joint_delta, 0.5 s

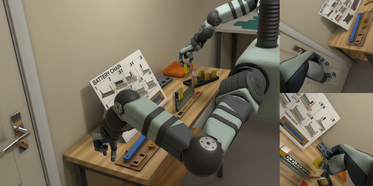R joints 156 59 12 117 39 10 -43, 485 -369 989, 1 -2 -100, 100 -8 1, 12, tips 12 26 104, 20 51 105, 5 51 105, -8 36 47. L joints 150 98 50 112 74 -3 -93, 412 418 994, -1 0 -100, -94 35 1, 16, tips 13 -19 105, 13 -60 105, 5 -36 62, -9 -34 55. Torso joints 745. Base. Camera -142 1116 1623, 47 -77 -43, -87 -49 -7

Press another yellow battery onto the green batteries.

R441428560585481549593488t502521492i498490496m499489495r500499500 L500501500501500500500501t500500500i500501500m500500500r500500499 B500500500
